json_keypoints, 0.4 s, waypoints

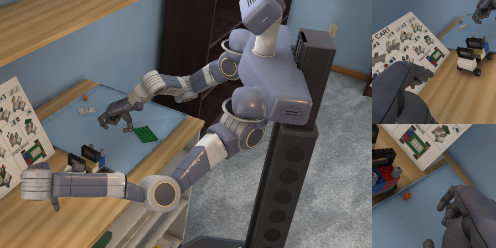R 477 -97 99, 2 0 -100, 100 -5 2, 33, tips 16 14 109, 16 80 110, 7 43 75, -10 40 66, -21 39 60. L 583 336 171, -11 -34 -94, -50 83 -24, 96, tips 15 12 123, 21 -106 124, 4 -106 125, -13 -107 122, -28 -104 102. Base. Camera 258 1388 1098, -1 -85 -53, -99 -5 11
{"right": {"points": [473.7, -96.7, 218.9, 450.2, -95.4, 98.3, 503.2, -98.2, 99.6], "thumb": [15.7, 13.6, 108.7], "index": [15.6, 80.1, 109.8], "middle": [6.5, 43.5, 74.5], "ring": [-9.8, 40.1, 66.1], "little": [-21.3, 39.2, 59.6]}, "left": {"points": [596.1, 376.8, 282.9, 554.1, 384.8, 156.7, 611.7, 288.1, 184.6], "thumb": [15.1, 12.0, 123.1], "index": [21.1, -105.7, 124.2], "middle": [4.0, -106.2, 125.3], "ring": [-12.5, -106.9, 121.5], "little": [-28.1, -104.4, 102.2]}, "base": [0.0, 0.0, 0.000]}

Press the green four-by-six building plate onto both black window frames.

{"right": {"points": [400.1, -202.9, 172.2, 378.0, -212.9, 51.7, 426.5, -190.8, 52.8], "thumb": [15.7, 13.4, 108.7], "index": [15.6, 80.3, 109.8], "middle": [6.5, 43.4, 75.0], "ring": [-9.9, 40.1, 66.0], "little": [-20.6, 39.3, 59.3]}, "left": {"points": [595.9, 376.4, 282.7, 553.9, 384.5, 156.5, 611.5, 287.8, 184.4]}, "base": [0.0, 0.1, 0.000]}
